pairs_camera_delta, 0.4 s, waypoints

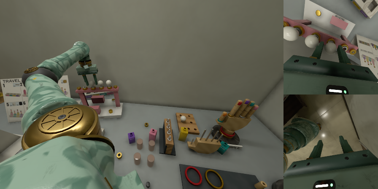R 416 501 9, -1 83 56, 89 26 -38, 54. L -339 -77 689, 0 83 56, -97 14 -20, 45. Base. Head 58 34. Camera 564, 0 -83 -56

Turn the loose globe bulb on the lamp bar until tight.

R: position x=+0 y=+0 z=+0 | L: position x=-1 y=+2 z=-1 rotation rx=-0.6 ry=-43.9 rz=-30.1 | base forward=+0 left=+0 turn_left=+0.0 | head pan=-0.2 tilt=+0.0
